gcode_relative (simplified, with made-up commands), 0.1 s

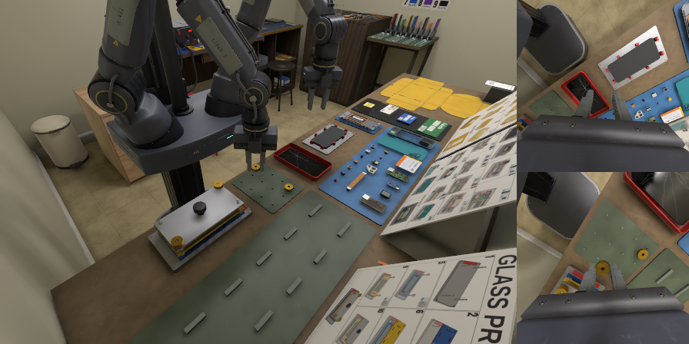R 367 0 89, 0 0 -100, 74 68 0, 25. L 348 300 171, 1 0 -100, 61 79 0, 35. Base. Camera 755 -377 533, -54 54 -65, 70 72 1

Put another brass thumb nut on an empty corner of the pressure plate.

T1 G91 G1 X9.6 Y-21.9 Z2.3 A0.0 B0.2 C5.9 S14.3
